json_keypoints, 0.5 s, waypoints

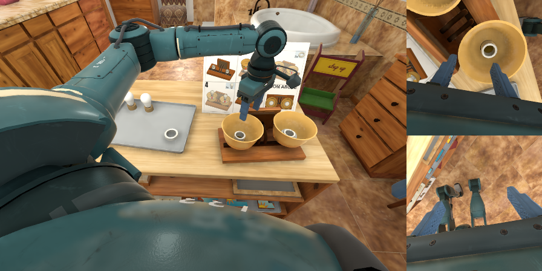R 340 -181 284, 0 0 -100, 0 -100 0, 110. L 499 173 168, 2 -1 -100, -99 15 -2, 60. Base. Head 38 49. Camera 91 48 509, 52 40 -75, 61 -79 0
{"right": {"points": [340.0, -180.7, 403.8, 340.0, -115.6, 283.9, 340.0, -245.6, 283.7]}, "left": {"points": [496.9, 174.1, 288.4, 459.1, 179.1, 167.8, 538.5, 167.1, 169.1]}, "base": [0.0, 0.0, 0.000], "head": [0.656, 0.854]}

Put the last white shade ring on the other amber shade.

{"right": {"points": [339.9, -180.4, 403.5, 340.0, -115.4, 283.5, 339.9, -245.4, 283.4]}, "left": {"points": [423.3, 299.9, 279.4, 387.3, 281.5, 159.0, 462.6, 317.4, 159.9]}, "base": [-0.1, 0.1, 0.000]}
